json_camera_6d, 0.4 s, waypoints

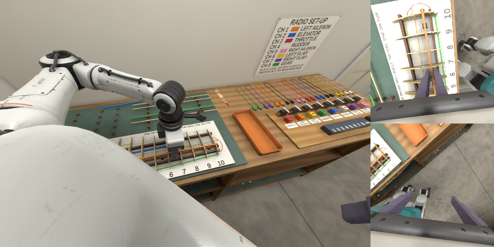R 313 166 162, 0 66 75, 83 42 -37, 128. L -43 110 485, -3 66 75, 22 73 -64, 15. Base. Head 34 49. Camera 500, 0 -66 -75
{"right": {"position": [0.313, 0.166, 0.162], "rotation": [0.563, -0.621, 0.546, 0.827, 0.425, -0.369], "gripper": 0.128}, "left": {"position": [-0.043, 0.110, 0.485], "rotation": [0.974, -0.150, 0.167, 0.223, 0.733, -0.642], "gripper": 0.015}, "base": [0.000, 0.000, 0.000], "head": [0.598, 0.849]}

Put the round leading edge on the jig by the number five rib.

{"right": {"position": [0.313, 0.165, 0.163], "rotation": [0.563, -0.621, 0.546, 0.827, 0.425, -0.369], "gripper": 0.128}, "left": {"position": [-0.042, 0.090, 0.470], "rotation": [0.974, -0.150, 0.167, 0.223, 0.733, -0.642], "gripper": 0.026}, "base": [0.000, 0.000, -0.001], "head": [0.597, 0.849]}
